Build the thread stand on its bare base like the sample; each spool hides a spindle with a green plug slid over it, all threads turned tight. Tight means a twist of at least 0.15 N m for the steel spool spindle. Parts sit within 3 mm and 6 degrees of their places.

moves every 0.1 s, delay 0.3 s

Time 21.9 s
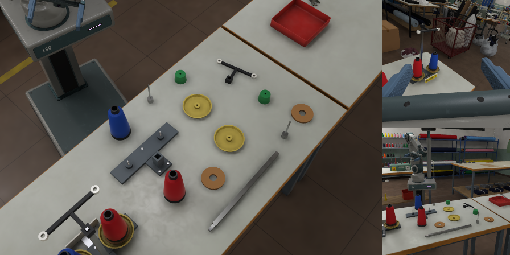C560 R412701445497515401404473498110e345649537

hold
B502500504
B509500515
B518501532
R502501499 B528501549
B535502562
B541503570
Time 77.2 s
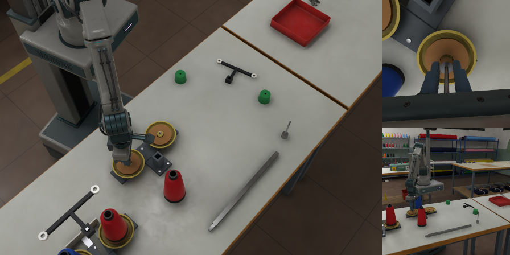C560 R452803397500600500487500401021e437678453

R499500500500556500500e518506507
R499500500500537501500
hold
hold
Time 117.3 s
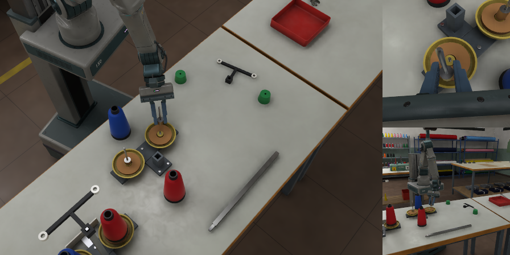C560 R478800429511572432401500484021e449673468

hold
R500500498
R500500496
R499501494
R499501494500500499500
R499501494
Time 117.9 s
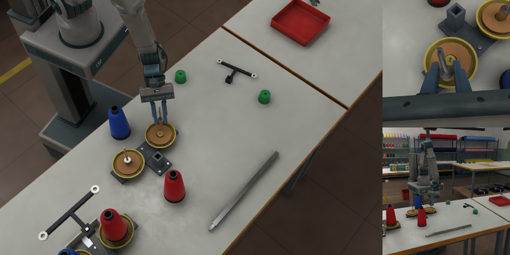C560 R478800429511572432401500484021e449673468

R500500494
R500500494499500500500
R500500493
R500501493
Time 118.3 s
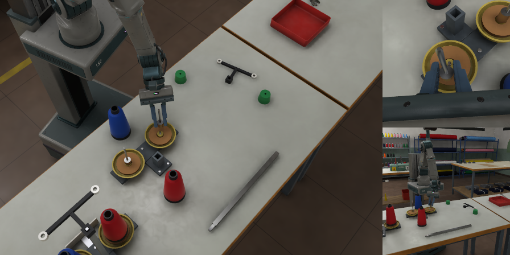C560 R478801427512572432401501484021e448673466

R500501494
R499501495
R499501494500500499500
R499501494
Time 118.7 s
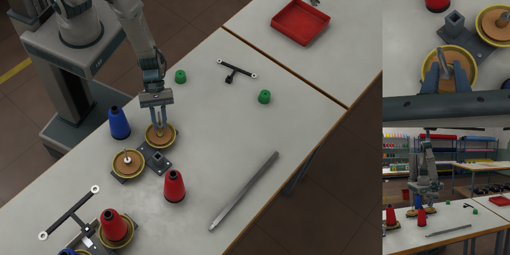C560 R478801424512572431401501484021e448674465

R500501495
R500503497
R500505499
R500506500
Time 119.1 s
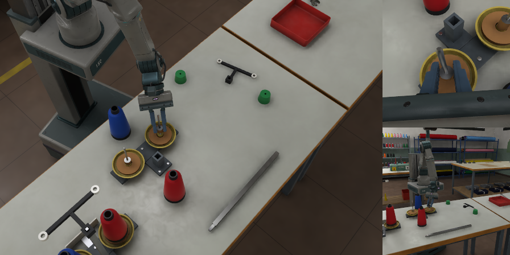C560 R477802422513572431401501484021e447675464

R500506500
R500506500
R500506499
R500500500
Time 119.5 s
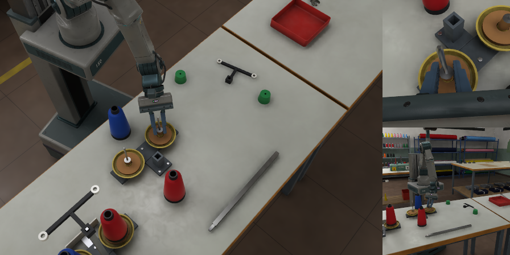C560 R477803421513572431401501484021e448676463

hold
hold
hold
hold
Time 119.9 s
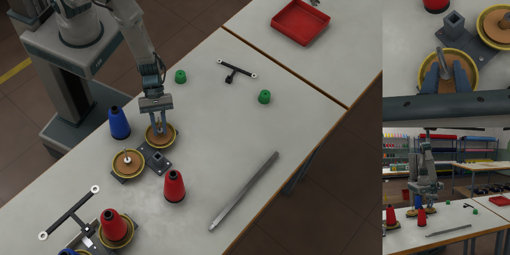C560 R478804421513571431401501483021e448677462

hold
R500500499500500500521
hold
hold
hold
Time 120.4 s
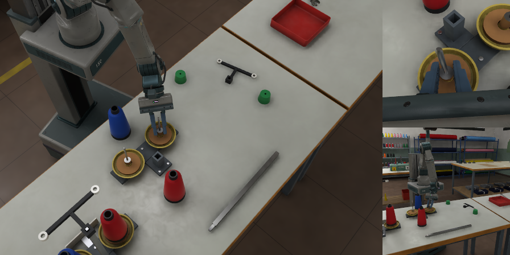C560 R478804421513571431401501483021e448677462

R500498500
R500494500501500500500
R500491500503500501500
R499492500508501502500
R499494500513501503500
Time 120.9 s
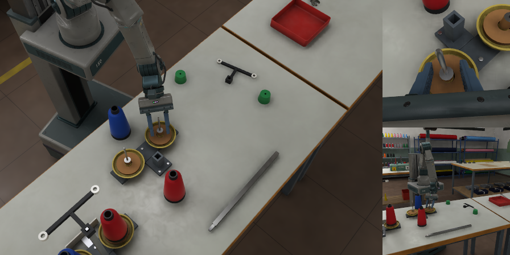C560 R478804421513571431401501483042e448677462

R499496500516500503500
R500497501517499504500
R500499501517497504500
R502499501516495503500e494494504
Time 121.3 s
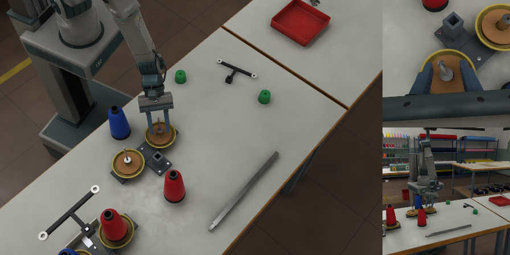C560 R477801421510578439401501485042e445672466

R502499501515492503500
R501498501513490503500
R500499502513488503500
R499499503513487504500
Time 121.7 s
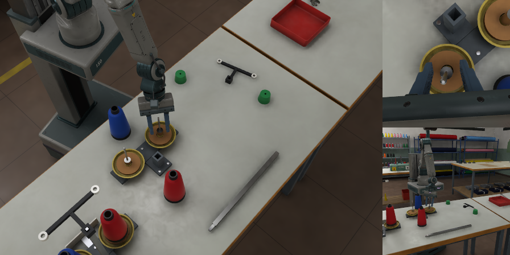C560 R477800421508591458402499481042e443668470

R499499503512486505500
R500499504511485505500
R500499504510485505500
R499499502510485505500
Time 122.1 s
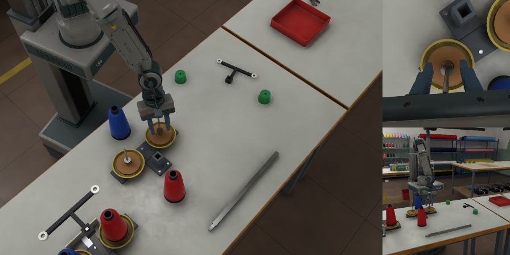C560 R477800422508597477406500467042e430670459

R499499502508487505500
R499499502506490504500
R499499502504493503500
R499500500503495502500
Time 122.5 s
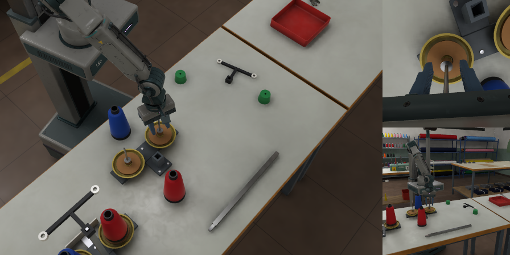C560 R477799423504600492415500448042e420676449

R500500500
hold
hold
hold
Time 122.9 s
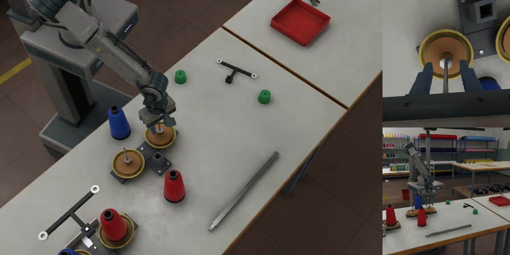C560 R477799424500600500421500439042e418679446

hold
R500501500
R499503500
R499505501
R499506501
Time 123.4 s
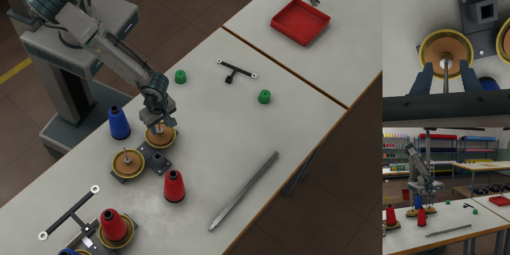C560 R477799424500600500421500438042e418679445

R500506501
R500506501
R500506501
R499507500
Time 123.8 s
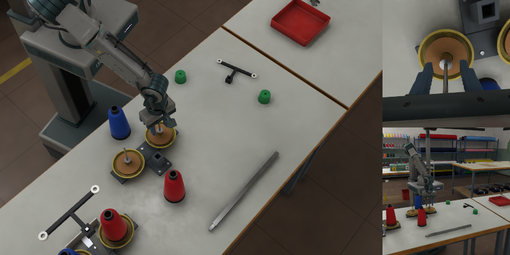C560 R477800424500600500421500438042e418680445

R499507500
R500506500
R500500500
hold
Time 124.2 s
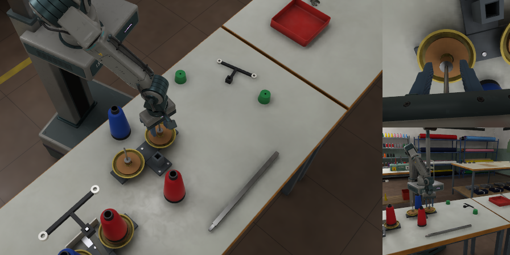C560 R477803424500600500421500438042e419681444

hold
hold
hold
hold
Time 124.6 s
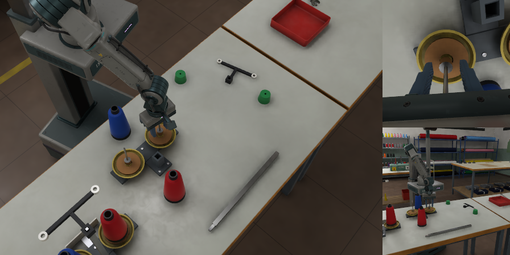C560 R477803424500600500421500438042e419681444

R500500500500500500460
R500500500500500500460
R500500500500500500462
hold
hold
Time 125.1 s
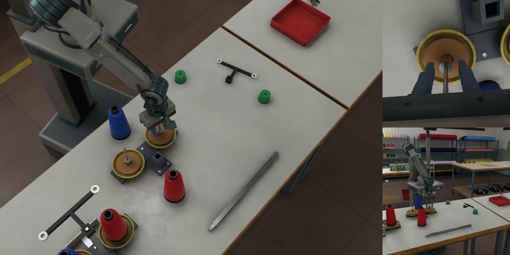C560 R477803424500600500421500438023e419681444

hold
R500500500500523500500
R500500500500546500500
R500500500500559500500
R500500500500560500500
R500501500500561500500
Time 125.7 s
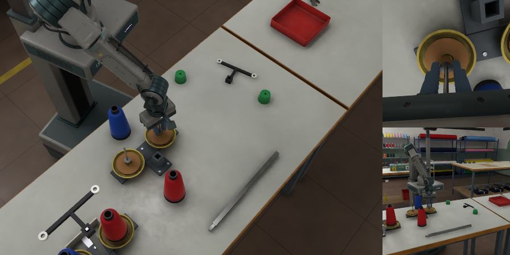C560 R477803424500600500421500439021e420681445

R500501500500560500500
R500501500500560501500
R500501499500560500500
R500501499500560500500
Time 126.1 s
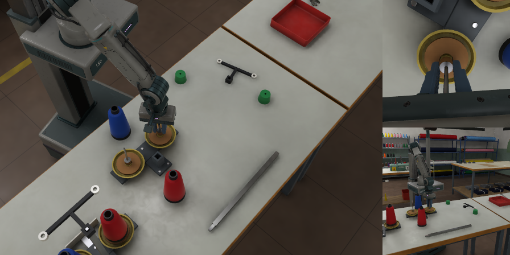C560 R477803424500600500403500526021e427677451

R500501499500560500500
R500501499500560500500
R500501499500560500500
R500501499500560500500
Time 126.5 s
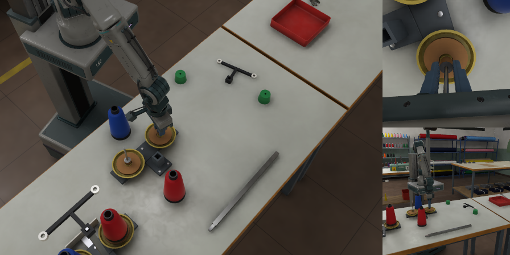C560 R477803424500600500454500589021e435674456

R500501499500560500500
R500501499500560500500
R500501499500560500500
R500501499500560500500
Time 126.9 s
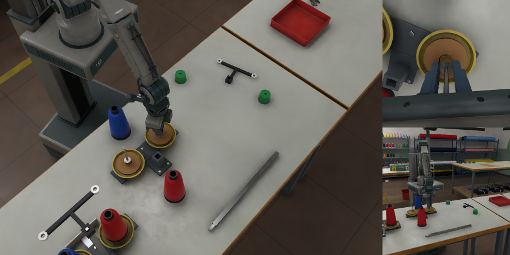C560 R477803424500600500535500594021e442673462

R500501499500560500500
R499501499500560500500
R499501499500560500500
R499501499500560500500
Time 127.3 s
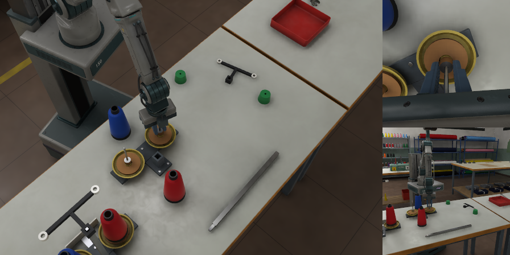C560 R477803424500600500593500536021e449673468

R499501499500560500500
R499501499499561500500
R499501499499561500500
R499501498500560500500
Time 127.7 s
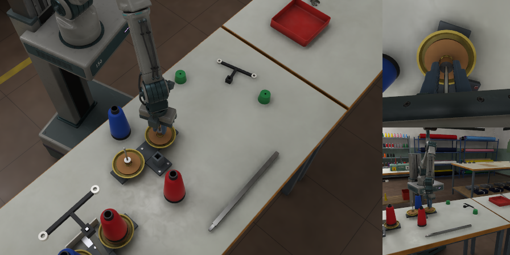C560 R477803425500600500589500455021e457675474

R499501499500560500500
R499501499499560501500
R498501499500560501500
R498501499500560500500
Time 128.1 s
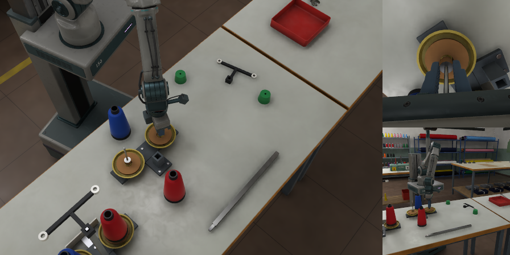C560 R477803424500600500526500403021e464678480

R498501499499556500500
R499501499500537501500
hold
R499501499500503501500
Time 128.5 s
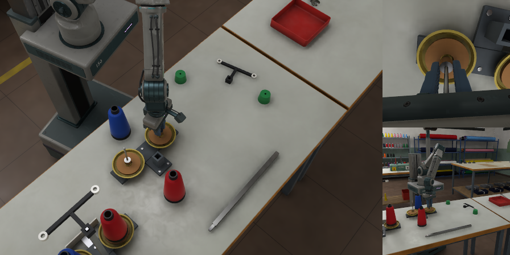C560 R477803424501600500446501416021e471682486

hold
hold
R498500499499476500510
R498499499499452500500
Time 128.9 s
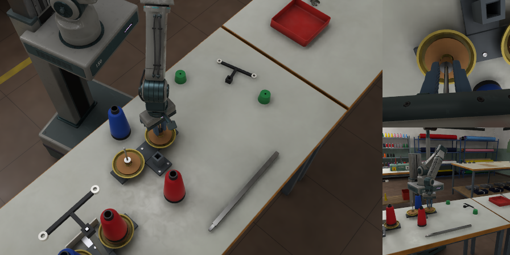C560 R477803424500600500421500438021e474684488

R499499499500439500500
R500499500500439501500
R501499501500440500500
R500500501500440500500
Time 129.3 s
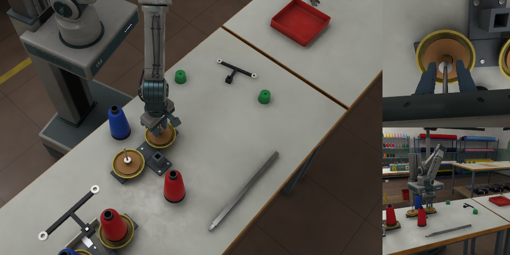C560 R477803424500600499443500418031e471682486

R499500500500440500500
R500500500500440500500
R500499500500440500500
R500500500500440500500
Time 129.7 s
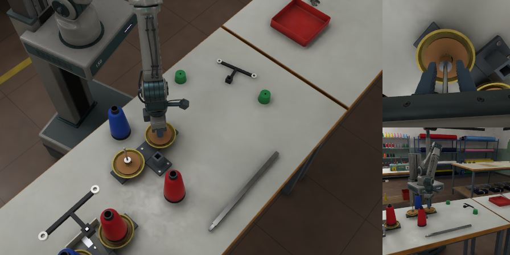C560 R477803424500600500523500403031e464677480

R500500500500440500500
R500500500500440500500
R500499500500440500500
R500500501500440500500
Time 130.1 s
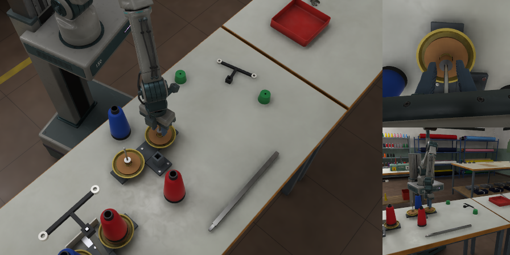C560 R477803424500600500588499452031e457674474

R500500501500440500500
R500500500500440500500
R500500500500440500500
R500500500500440500500
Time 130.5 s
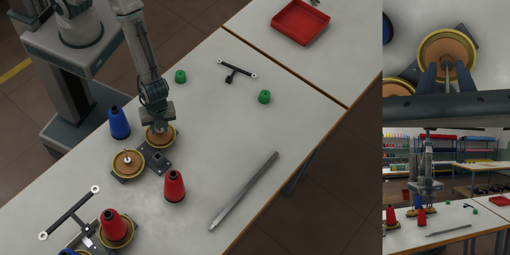C560 R477803424501600500597500523031e449673468

R500500500500440500500
R500500500500440500500
R500500500500440500500
R500500500500440500500
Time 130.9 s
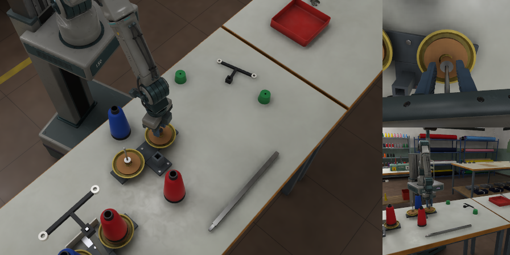C560 R477803424500600500547499588031e442673463

R500500500500441500500
R500500500500441500500
R500500500500440500500
R500500500500440499500
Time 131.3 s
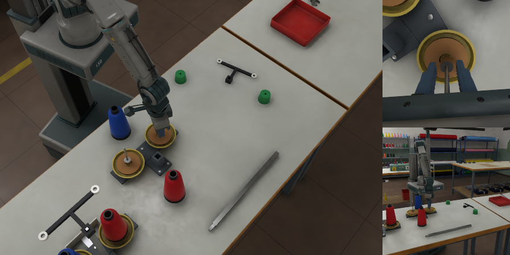C560 R477803424500600501456499590031e435674457

R500500500500440499500
R500501500500440499500
R500501500499440500500
R500501500499448500500
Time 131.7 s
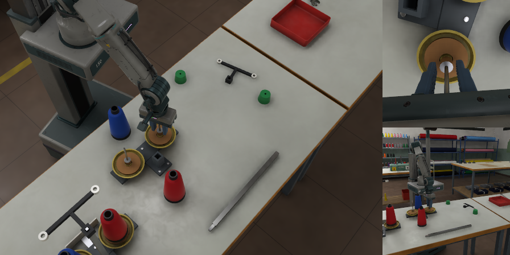C560 R477803424499600500404499528031e428676451

R500501501500487500500
R500501501501529500469
R501500500500555500500
R500500500500560500500
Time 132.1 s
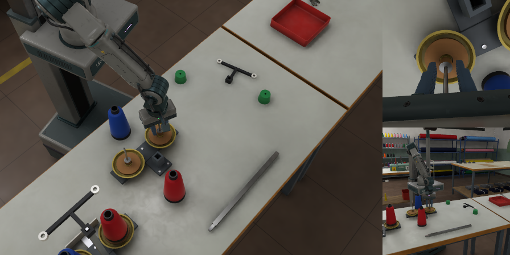C560 R477803424500600499413499450031e421680446

R500500500500561500500
R500500500500560501500
R500500500500560501500
R500500500500560500500
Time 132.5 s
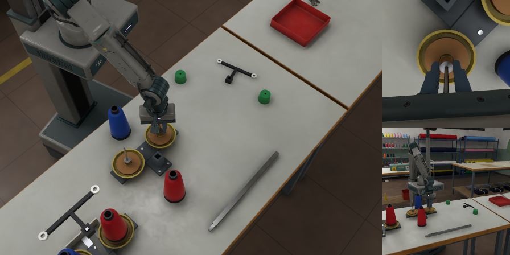C560 R477804424500600500400500494021e426678449

R500500500500561500500
R500500499500560500500
R500500499500560500500
R500500499500560500500
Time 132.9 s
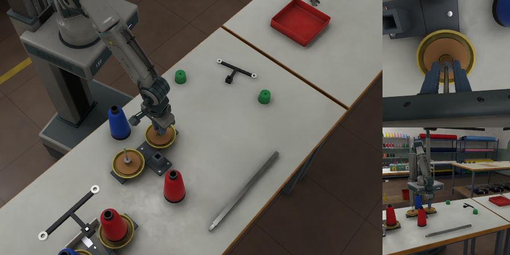C560 R477804424500600500429500570021e434675455

R500500499501560500500
R500500499501560500500
R500500499500560500500
R500500499500560500500
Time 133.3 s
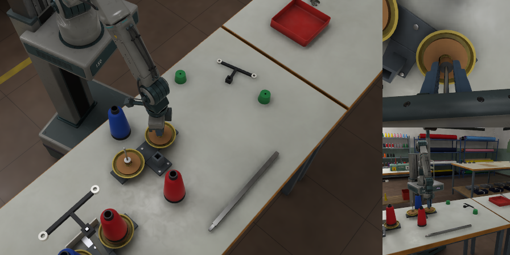C560 R477804424500600500505500600021e441673461

R500500499500560500500
R500500499500560500500
R500500499500560500500
R499500499500560500500
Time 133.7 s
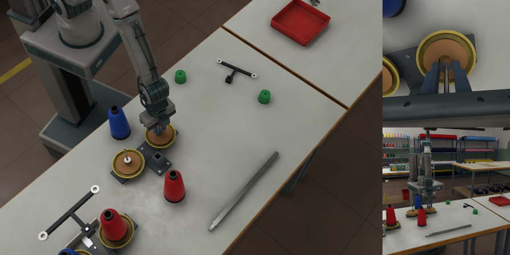C560 R477804425500600500584499555021e448673467

R499500498500560500500e516504512
R499500498500560500500
R499500498500560501500
R499500499500560501500
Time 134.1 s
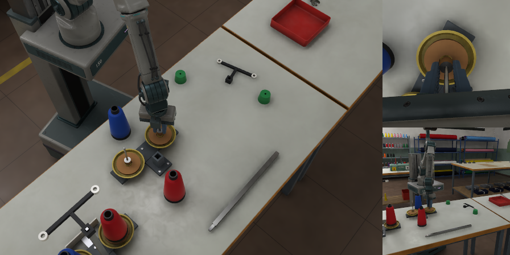C560 R477804425501600500597499475021e455674472

R499500499499560501500
R499500499499560500500
R499500499500560500500
R498500499500561500500
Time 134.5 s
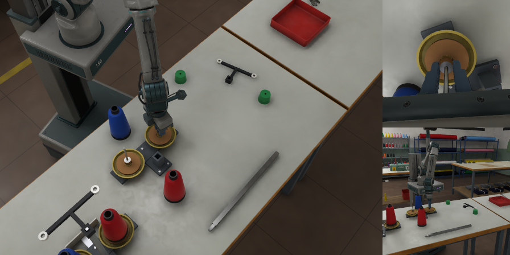C560 R477804425500600501546500411021e462677478

R498500499500561501500
R498500499500556501500
R498500499500537501500
hold
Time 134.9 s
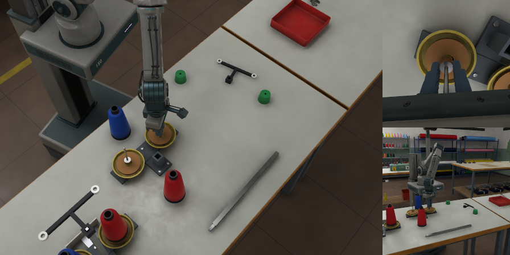C560 R477804424501600500475500403021e469681484

hold
hold
R499500499499476501510
R499499499499453501500
